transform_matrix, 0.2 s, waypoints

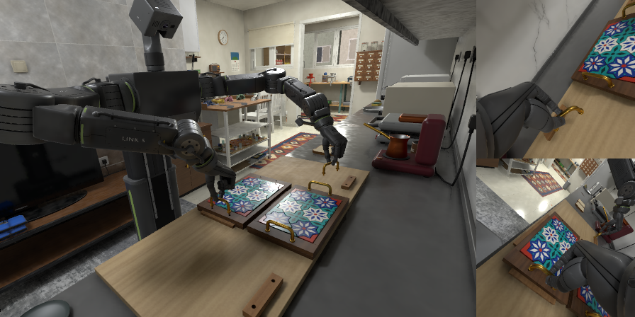R 440 -127 980, 3 -7 -100, 4 100 -7, 0, tips 13 29 105, 14 46 106, 5 37 58, -9 35 51, -18 34 47. L 618 235 998, 0 0 -100, -94 35 0, 0, tips 12 -30 105, 14 -47 106, 6 -37 58, -8 -35 51, -18 -34 46. Base. Camera 844 -537 1294, -59 73 -34, 79 61 -5
right matrix: -0.999 0.037 0.033 0.440 0.035 0.997 -0.070 -0.127 -0.035 -0.069 -0.997 0.980; gripper: 0.000; thumb: 0.013 0.029 0.105; index: 0.014 0.046 0.106; middle: 0.005 0.037 0.058; ring: -0.009 0.035 0.051; little: -0.018 0.034 0.047
left matrix: -0.350 -0.937 0.000 0.618 -0.937 0.350 0.002 0.235 -0.002 0.001 -1.000 0.998; gripper: 0.000; thumb: 0.012 -0.030 0.105; index: 0.014 -0.047 0.106; middle: 0.006 -0.037 0.058; ring: -0.008 -0.035 0.051; little: -0.018 -0.034 0.046
base: 0.000 0.000 0.000

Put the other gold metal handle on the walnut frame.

right matrix: -0.999 0.037 0.033 0.440 0.035 0.997 -0.070 -0.127 -0.036 -0.069 -0.997 0.980; thumb: 0.014 0.033 0.104; index: 0.014 0.042 0.104; little: -0.017 0.033 0.047
left matrix: -0.657 -0.754 -0.008 0.566 -0.754 0.657 -0.001 0.202 0.006 0.005 -1.000 1.003; thumb: 0.013 -0.035 0.103; index: 0.014 -0.043 0.104; ring: -0.008 -0.034 0.052
